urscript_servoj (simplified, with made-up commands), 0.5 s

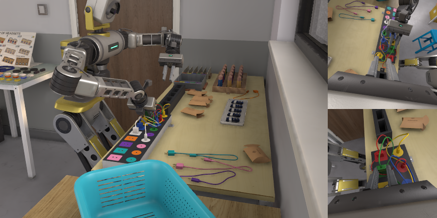R joints 76 72 -101 129 -76 39 -50, 310 -125 816, 0 70 -72, 100 0 0, 22. L joints 86 44 -82 119 -77 56 -19, 370 6 948, 0 -67 -74, -100 0 0, 22. Torso joints 330. Base. Camera 727 -1388 1320, -24 91 -34, 97 26 0
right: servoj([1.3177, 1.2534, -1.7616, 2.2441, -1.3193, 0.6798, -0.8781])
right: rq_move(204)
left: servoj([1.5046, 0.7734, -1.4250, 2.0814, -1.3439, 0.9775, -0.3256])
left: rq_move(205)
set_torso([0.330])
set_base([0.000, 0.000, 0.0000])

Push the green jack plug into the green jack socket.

right: servoj([1.2953, 1.2475, -1.7694, 2.2293, -1.3254, 0.6636, -0.8973])
right: rq_move(255)
left: servoj([1.5043, 0.7727, -1.4251, 2.0799, -1.3434, 0.9777, -0.3264])
